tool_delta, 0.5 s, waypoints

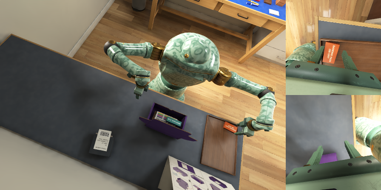R 71 859 378, 1 100 -1, 37 0 93, 70. L 750 927 162, 0 100 0, -46 0 -89, 58. Base. Camera 1780, 10 92 38, 99 -10 0

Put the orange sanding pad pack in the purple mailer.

R500500500 L477496523500500501490 B500500500
